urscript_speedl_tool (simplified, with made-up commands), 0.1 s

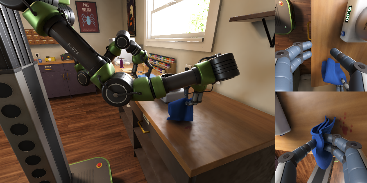R 233 276 553, -9 93 35, 21 36 -91, 10, tips 0 -16 145, 12 12 145, -12 10 146. L 29 208 732, 17 98 5, 94 -18 29, 38, tips 0 28 145, 12 -27 147, -12 -27 146. Camera 1257, -1 38 93, 100 2 0

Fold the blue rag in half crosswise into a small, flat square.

right: speedl(in_tool([-0.003, 0.142, 0.017, 0.20, -0.01, 0.00]), a=5)
right: rq_move(255)
right: set_thumb([0.000, 0.000, 0.000])
right: set_index([0.000, 0.000, 0.000])
right: set_middle([0.000, 0.000, 0.000])
left: speedl(in_tool([0.000, 0.000, 0.000, 0.00, 0.00, 0.00]), a=5)
left: rq_move(178)
left: set_thumb([0.000, 0.000, 0.000])
left: set_index([0.000, 0.000, 0.000])
left: set_middle([0.000, 0.000, 0.000])
